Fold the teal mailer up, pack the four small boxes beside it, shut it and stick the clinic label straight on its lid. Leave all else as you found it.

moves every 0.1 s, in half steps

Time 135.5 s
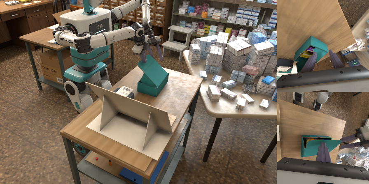C535 R515656553520591538541458581000e436602491 L541672585531578445591491540055e512588690

L511506496518542502513e501478478
L513508495516542503500e513514489
L511510496517542505500e522538490
L509510497518544504513e527550486
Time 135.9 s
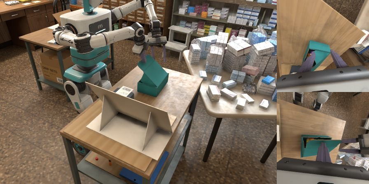C535 R515656553520591538541458581000e436602491 L544673585512585449599491508078e514589687

L509512495523556505500e534552465
L513516493525564506509e537534436
L509522484524564507500e534516411
L504526475520556503500
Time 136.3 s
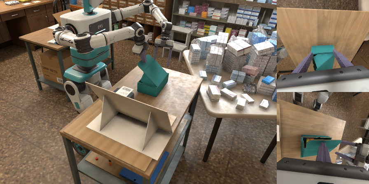C535 R515656553520591538541458581000e436602491 L546677582488593465593498462090e522597674

L495538468511532502500
L489548468504510501500
L491546482
L498536494
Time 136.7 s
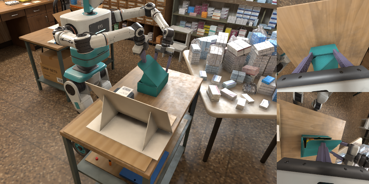C535 R514656553520591538541458581000e436602491 L544685576485594469589499454089e525601663

L501524502
hold
hold
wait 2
R506504498
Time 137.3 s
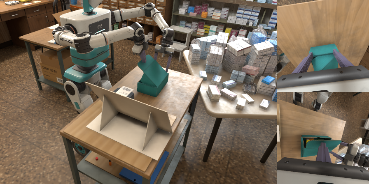C535 R514656553520591538541457581000e436602491 L544685576484594468589499454089e525602663

R506506498
hold
hold
hold
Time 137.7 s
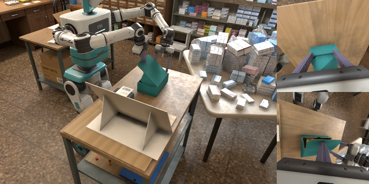C535 R514656553520591538541457581000e436602491 L544685576484594468589499454089e525602663

R492520507 L501524502
R481540519500498500500 L501526502
R480552535 L501528502
R484556546
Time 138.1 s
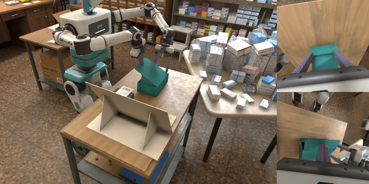C535 R510664558520591538540458581000e436605490 L544685576484594468589499454089e525602663

R485558552
R486560551e517516511
R488566549e521514516
R489570542e517522513
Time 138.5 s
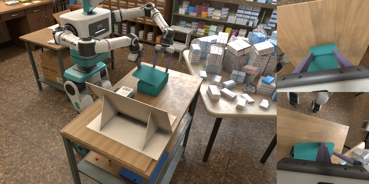C535 R507678569519591537540458581000e439609492 L544685576484593468589499454089e525602663

R492566526
R496562512
R499552504
R499546503
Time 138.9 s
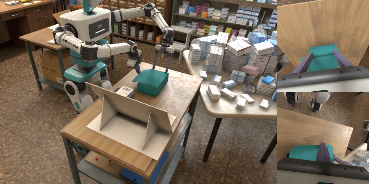C535 R506689572520590538540457581000e441614493 L544685576484594468589499454089e525602663

R500544500
R501536497
R504518494
R514496491
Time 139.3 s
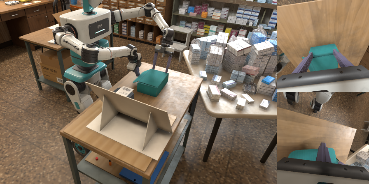C535 R505695573519590538540457581000e442618494 L544685576484593468589499454089e525602663

R519474489
R519454489
R522446490
R527448486
